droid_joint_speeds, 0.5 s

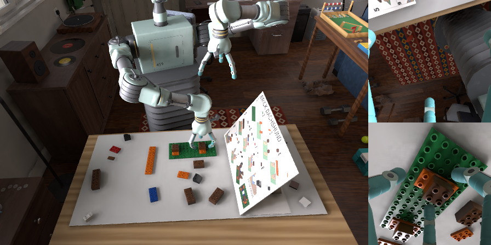R joints 93 1 -113 88 -109 79 -104, 461 59 45, 1 0 -100, 98 -21 1, 68, tips 0 -43 145, 36 20 147, -36 20 147. L joints 121 43 -84 124 -99 123 -48, 342 177 352, 0 0 -100, 0 -100 0, 142, tips 0 82 147, 71 -41 147, -71 -41 147. Torso joints 353. Base. Camera 1195 -185 906, -71 16 -68, 27 96 -5

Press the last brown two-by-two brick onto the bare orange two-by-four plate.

[0.08, 0.02, 0.04, 0.03, 0.07, 0.05, -0.04, 0.75, 0.000, 0.031, -0.025, -0.032, -0.018, -0.030, 0.031, -0.017, -0.030, 0.00, 0.00, 0.00, 0.00, 0.00, 0.00, 0.00, 0.00, 0.000, 0.000, 0.000, 0.000, 0.000, 0.000, 0.000, 0.000, 0.000, 0.000, 0.000, 0.000, 0.000]
